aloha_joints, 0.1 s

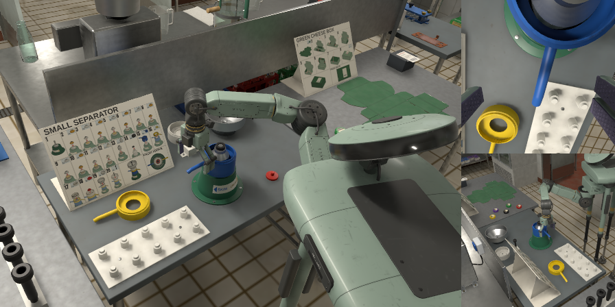R joints 15 115 -83 95 -65 95 137, 632 296 175, 0 0 -100, -82 -57 0, 120. Torso joints 606. Base. Camera -403 522 1130, 72 -25 -65, -26 -96 8
[0.268, 2.004, -1.451, 1.651, -1.130, 1.650, 2.389, 1.00, 0.606, 0.000, 0.000, 0.000]

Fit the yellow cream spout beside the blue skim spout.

[0.131, 1.973, -1.512, 1.598, -1.172, 1.611, 2.408, 1.00, 0.606, 0.000, 0.000, 0.000]
